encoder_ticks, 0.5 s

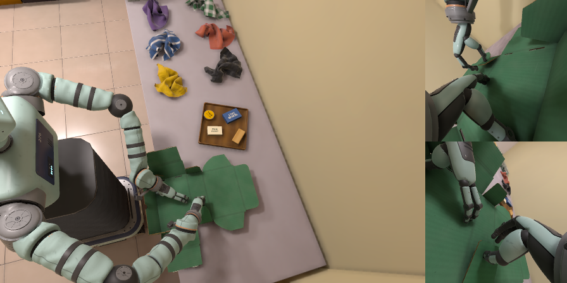R joints 81 62 -110 85 -23 10 90, 554 -241 60, 27 -1 -96, 47 88 12, 28, tips 13 19 104, 17 59 105, 3 59 105. L joints 79 5 -101 76 37 -58 110, 448 -161 4, 15 -9 -98, -84 51 -18, 81, tips 13 31 89, 18 -110 90, 4 -111 91. Torso joints 320. Base. Camera 446 -418 1180, 19 37 -91, 96 -25 10
2969,2754,791,3020,1789,2159,3070,28,13,19,104,17,59,105,3,59,105,2945,2102,896,2907,2473,1382,3296,81,13,31,89,18,-110,90,4,-111,91,320,0,0,2048

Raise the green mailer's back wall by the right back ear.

3006,2728,775,2809,1688,2624,2871,15,13,23,104,17,52,105,3,49,105,2930,2099,892,2899,2433,1383,3315,81,14,28,93,18,-110,90,3,-111,91,320,0,0,2048
